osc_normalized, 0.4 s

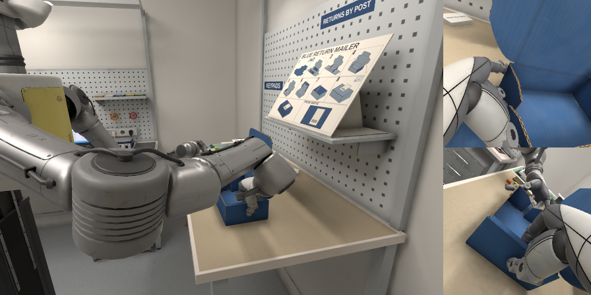R 659 -140 42, 7 21 -98, -10 97 20, 0, tips 18 43 132, 17 65 133, 7 49 69, -11 46 61. L 648 64 32, -1 -82 -57, -99 -6 10, 104, tips 6 36 119, 28 -137 122, 5 -43 69, -7 -77 129. Base. Camera 453 -728 425, 20 94 -28, 98 -21 -2

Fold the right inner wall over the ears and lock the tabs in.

[0.001, 0.003, -0.001, -0.184, -0.016, -0.019, 1.00, -0.003, 0.006, -0.001, 0.000, 0.006, 0.003, 0.000, 0.000, -0.007, 0.000, 0.000, 0.000, 0.000, 0.000, 0.000, 0.000, 0.000, 0.000, -0.82, 0.000, 0.000, 0.000, 0.000, 0.000, 0.000, 0.000, 0.000, 0.000, 0.000, 0.000, 0.000, 0.000, 0.000, 0.000]
